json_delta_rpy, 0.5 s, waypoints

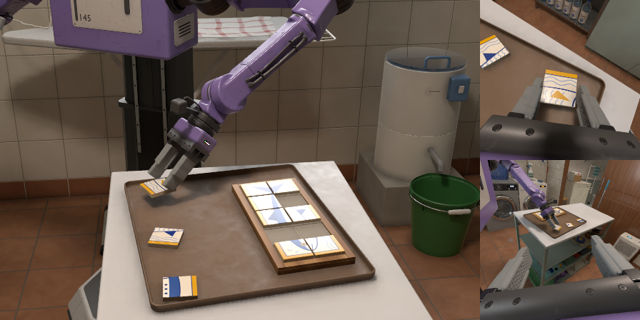R 321 -207 305, 22 95 -23, 93 -13 34, 94. L 427 306 53, 58 -40 -71, -56 -83 0, 54. Camera 1464 895 643, -84 -34 -42, -38 93 1

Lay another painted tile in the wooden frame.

{"right": {"position": {"x": -0.1, "y": 0.3, "z": 0.0}, "rotation": {"roll": 0.0, "pitch": 0.0, "yaw": -0.1}}, "left": {"position": {"x": 16.2, "y": 90.1, "z": 15.5}, "rotation": {"roll": 0.7, "pitch": 0.8, "yaw": 45.4}, "grip": 0.47}}
